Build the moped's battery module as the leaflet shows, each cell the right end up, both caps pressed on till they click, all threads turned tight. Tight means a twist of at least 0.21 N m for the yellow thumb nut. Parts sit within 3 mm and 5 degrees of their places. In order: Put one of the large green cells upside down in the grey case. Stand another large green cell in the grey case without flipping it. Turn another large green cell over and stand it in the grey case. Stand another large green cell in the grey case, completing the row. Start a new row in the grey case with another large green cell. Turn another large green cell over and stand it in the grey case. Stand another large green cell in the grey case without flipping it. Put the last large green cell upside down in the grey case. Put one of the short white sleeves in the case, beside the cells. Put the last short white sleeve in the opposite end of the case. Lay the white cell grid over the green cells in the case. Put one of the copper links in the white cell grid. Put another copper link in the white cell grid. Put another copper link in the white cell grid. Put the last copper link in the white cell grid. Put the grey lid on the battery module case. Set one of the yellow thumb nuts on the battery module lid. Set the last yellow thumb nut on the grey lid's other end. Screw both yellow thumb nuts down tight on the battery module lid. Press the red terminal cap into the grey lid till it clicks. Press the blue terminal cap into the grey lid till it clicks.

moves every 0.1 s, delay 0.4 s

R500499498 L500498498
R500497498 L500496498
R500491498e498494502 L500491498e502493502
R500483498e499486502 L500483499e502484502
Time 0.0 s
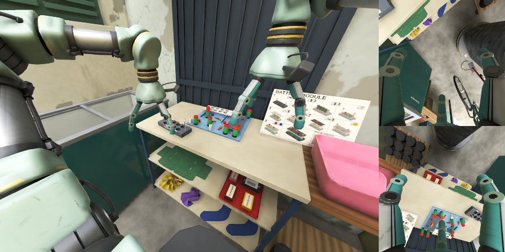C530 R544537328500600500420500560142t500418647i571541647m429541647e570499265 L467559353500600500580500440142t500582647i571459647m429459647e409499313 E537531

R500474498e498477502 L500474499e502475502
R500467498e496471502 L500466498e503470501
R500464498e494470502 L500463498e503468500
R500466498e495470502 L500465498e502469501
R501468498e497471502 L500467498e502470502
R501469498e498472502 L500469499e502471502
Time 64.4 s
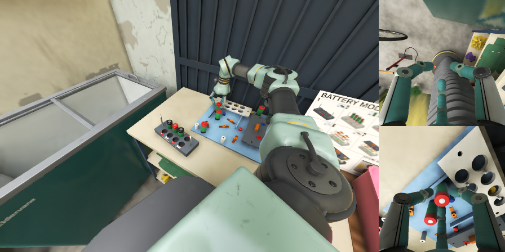C546 R545626417500600500597500478036t500474647i523513647m477513647e575558353 L378584255500600500486500599039t500528646i524486647m476487646e370522185 E463547

Rt500514492i479488487m521487487
Rt500522487i470483479m530483479
R500492499i472485481m528485481
R500481498t500520489i473485482
R498464496500499500500
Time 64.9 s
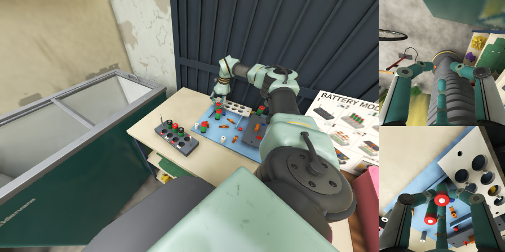C546 R545626417500600500597500478028t500478646i520511646m481511646e575557353 L378584255500600500486500599039t500528646i524486647m476487646e370522185 E463547

R495448492500498500500
R486443481500494500500
R474451466500490500500
R463465453500485500500
R457477444500483500500
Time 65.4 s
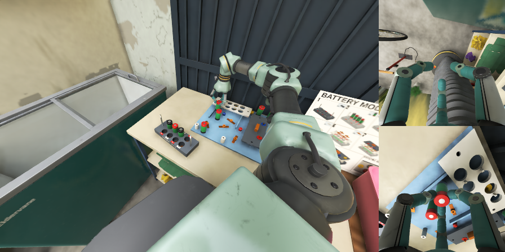C546 R545621416500600500598500478025t500479645i518510645m482510645e576556352 L378584255500600500486500599039t500528646i524486647m476487646e369522185 E463547

R454484441500481500500
R453487439499481500500
R452488439499481500500
R452488438499481500500
R452488438499480500500
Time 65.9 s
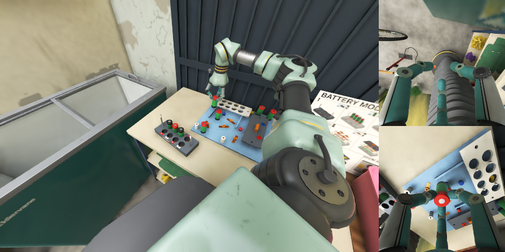C546 R533605402500600501600500494025t500479645i518510645m482510645e581549350 L378584255500600500486500599039t500528646i524486647m476487646e370522185 E463547

R453489438499480500500
R453489439499481500500i472486482m529486481
R453489440500481501500
R457490445500483501500
R464491453500485500500
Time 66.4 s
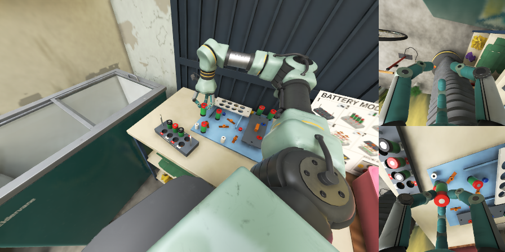C546 R515601379500600500598500520025t500479645i518510645m482510645e580547350 L378584255500600500486500599039t500528646i524486647m476487646e370522185 E463547

R475493467499489500500
R487495480499494500500
R495497491
hold
hold
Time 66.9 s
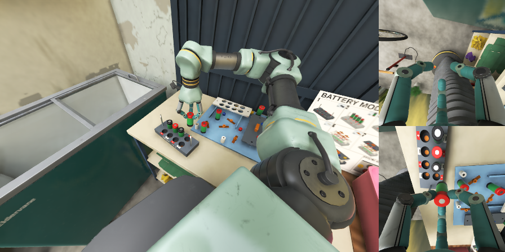C546 R499598359500600501591500541025t500480644i518511645m482510645e570545355 L378584255500600500486500599039t500528646i524486647m476487646e370522185 E463547

hold
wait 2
R501499500
hold
hold
R501507500
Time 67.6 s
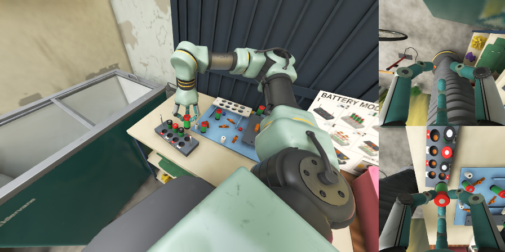C546 R496597354500600500589500546025t500480644i518511645m482510645e566545356 L378584255500600500486500599039t500528646i524486647m476487646e370522185 E463547

R501517501
R501530501
R500539502t500519491m529487481
R500543501
R500542500
R501538499
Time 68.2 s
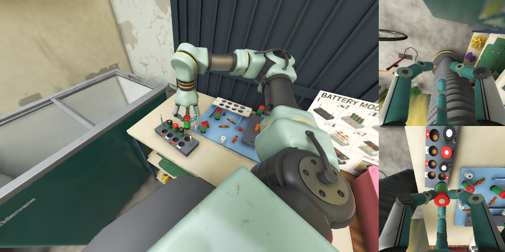C546 R496598355500600500589500546025t500480644i518511645m482510645e566546356 L378584255500600500486500599039t500528646i524486647m476487646e370522185 E463547

R501533499
R501529498
R501526499t500519490i471487482
R501522499
R501518499
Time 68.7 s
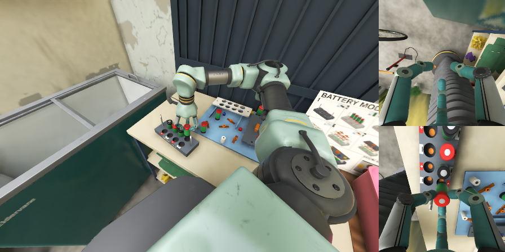C546 R496615355500600500589500546025t500480645i518511645m482511645e566554356 L378584255500600500486500599039t500528646i524486647m476487646e370522185 E463547

hold
hold
hold
R501500500
hold
